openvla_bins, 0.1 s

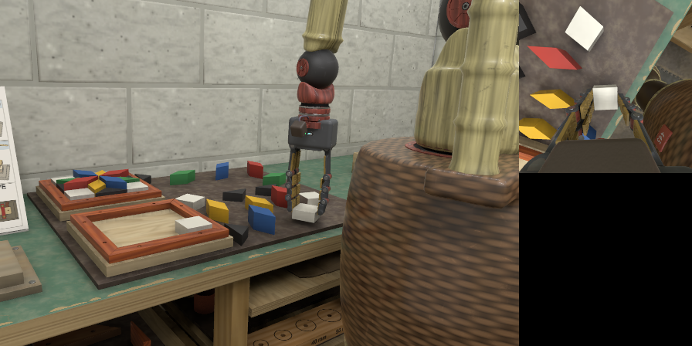R 102 62 932, -4 97 23, 91 14 -40, 48. Base. Camera 1186, 5 -97 -23

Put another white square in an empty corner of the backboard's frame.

128 118 125 128 128 128 76 128 128 128
